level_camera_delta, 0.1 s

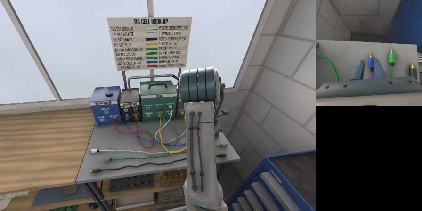R 347 610 540, 48 87 14, 29 0 -96, 26. Base. Head -11 37. Camera 654, 0 60 80, 100 0 0

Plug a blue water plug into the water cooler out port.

R501511496500500500500 B500500500
